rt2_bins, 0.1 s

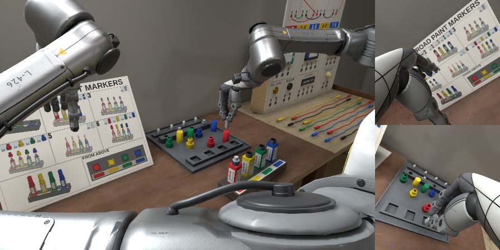R 586 -225 173, 2 0 -100, 98 -18 2, 3, tips 17 41 134, 26 57 135, 7 61 137, -11 47 60. L 635 228 274, 0 0 -100, -100 0 0, 104, tips 9 10 133, 25 -112 135, 7 -113 135, -11 -113 131. Base. Camera 41 371 530, 70 -56 -44, -61 -79 3

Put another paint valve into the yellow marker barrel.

0 111 131 130 128 128 132 255 128 128 128 128 128 128 128 128 128 128 128 128 128 128 128 128 128 128 0 128 128 128 128 128 128 128 128 128 128 128 128 128 128 128
